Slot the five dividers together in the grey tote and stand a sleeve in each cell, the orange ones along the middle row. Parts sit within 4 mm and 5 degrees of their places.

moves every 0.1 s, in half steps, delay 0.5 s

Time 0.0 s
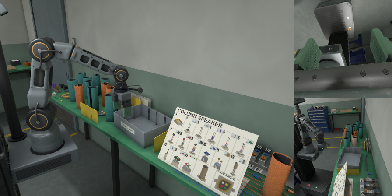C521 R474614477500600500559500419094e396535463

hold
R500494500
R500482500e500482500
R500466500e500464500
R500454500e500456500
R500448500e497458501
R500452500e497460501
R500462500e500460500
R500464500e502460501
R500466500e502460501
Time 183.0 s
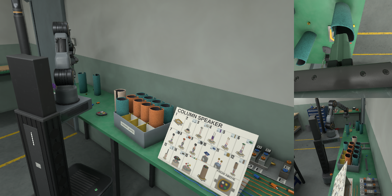C521 R342609665500600500451500413000e362521592

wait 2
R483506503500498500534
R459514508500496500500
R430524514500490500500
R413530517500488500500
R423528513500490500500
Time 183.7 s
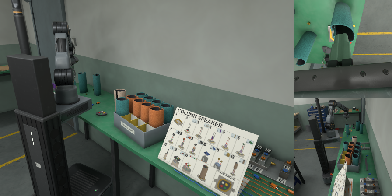C521 R342609665500600500451500413000e362521592

R450518508501494503500
R477508503
hold
R499500502500500500500
hold
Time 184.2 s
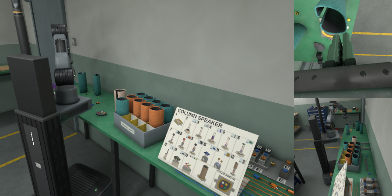C521 R326615668500600499458499409009e356525598

hold
R508512497
R516530494
R527554490500502500500
R530572487
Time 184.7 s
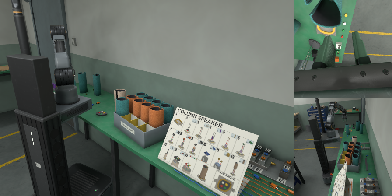C521 R321616669499600500459499409034e353527601

R519576491500502500500
R508568497500502500466
R502554501
R500538500
R501520498
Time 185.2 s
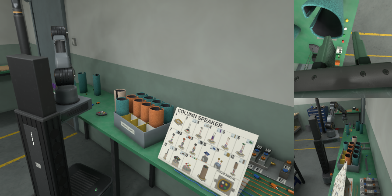C521 R325625667499600500458499409034e353527602

hold
hold
hold
hold
hold
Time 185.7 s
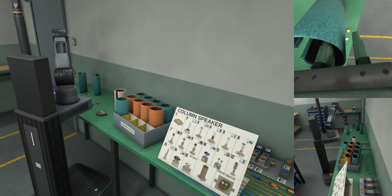C521 R327640667500600499458499409034e352533608

hold
R500484500
R500464500
R505436498
R511414494
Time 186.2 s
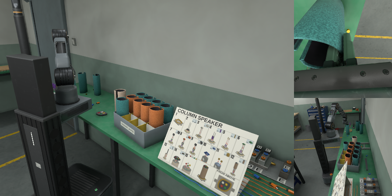C521 R327640666500600500458499409007e351533609

R523408489
R535412481
R550420472
R562424467
R574430459
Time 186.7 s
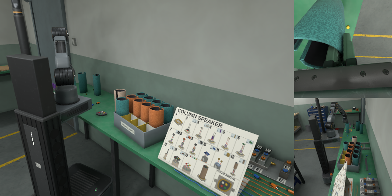C521 R328630666499600500458499409007e353529605

R585438453
R595444447498502499500
R598452444498504499500
R602458441501508498500
R605464439501508498500
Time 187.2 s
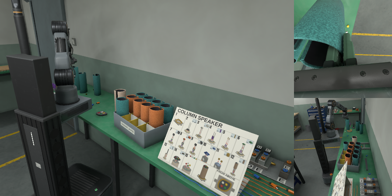C521 R341607659499600500458499409007e362519589

R606468437499508497500
R604472436498510499500
R603476433498510499500
R604478431499510497500
R603482429499510497500
